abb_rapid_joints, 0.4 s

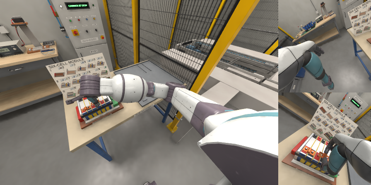R joints 74 28 -65 120 28 -98 67, 636 36 136, 3 0 -100, 100 8 3, 7, tips 24 37 133, 27 75 136, 9 55 79. L joints 61 120 -41 135 77 -53 57, 456 520 329, 0 0 -100, -94 -34 0, 119, tips 21 14 152, 30 -130 154, 6 -130 154. Torso joints 506. Base. Head -28 46. Camera 170 -37 617, 61 -33 -72, -47 -88 0
T_ROB_R: MoveAbsJ [74.4,27.5,-64.7,119.8,27.8,-97.8,66.8], vmax, fine, tool0;
T_ROB_R: g_MoveTo 7.1;
T_ROB_R: Set_thumb [24.3,37.4,133.4];
T_ROB_R: Set_index [27.2,74.7,135.8];
T_ROB_R: Set_middle [8.6,55.0,79.3];
T_ROB_L: MoveAbsJ [60.7,119.6,-41.1,135.0,77.4,-52.9,57.0], vmax, fine, tool0;
T_ROB_L: g_MoveTo 119.0;
T_ROB_L: Set_thumb [21.4,13.5,151.9];
T_ROB_L: Set_index [29.9,-129.6,153.6];
T_ROB_L: Set_middle [5.8,-130.1,154.5];
Set_torso [505.8];
Set_base [0.0,0.0,0.0];
Set_head [-28.0,45.9];

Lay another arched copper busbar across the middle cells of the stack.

T_ROB_R: MoveAbsJ [74.1,26.6,-65.0,119.1,27.1,-97.8,67.0], vmax, fine, tool0;
T_ROB_R: g_MoveTo 0.0;
T_ROB_R: Set_thumb [25.2,43.1,131.6];
T_ROB_R: Set_index [27.9,69.5,133.5];
T_ROB_R: Set_middle [8.6,55.0,79.2];
T_ROB_L: MoveAbsJ [60.6,119.5,-41.3,134.9,77.3,-52.8,57.0], vmax, fine, tool0;
T_ROB_L: Set_thumb [21.3,13.5,151.9];
Set_torso [506.6];
Set_base [0.1,0.0,0.0];
